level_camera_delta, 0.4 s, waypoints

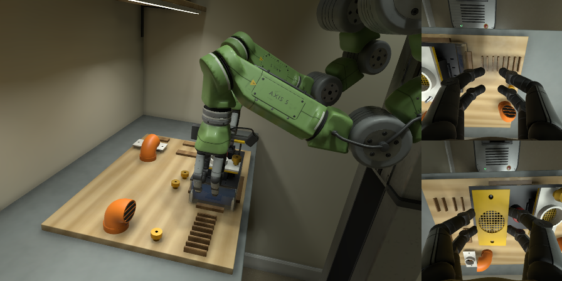R 81 313 795, 1 100 0, -19 0 -98, 53, tips 18 -34 146, 18 34 146, -18 34 146, -18 -34 146. L 29 334 547, 0 100 0, -19 0 -98, 24, tips 19 20 147, 18 -20 147, -18 -20 146, -18 20 147. Base. Camera 473, 4 39 92, 100 -10 0

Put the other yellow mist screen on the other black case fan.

R500505500501500502485t500511498i500483496m500483496r500517496 L500500501500501500501t500500500i500499500m500500500r500501500 B500500500
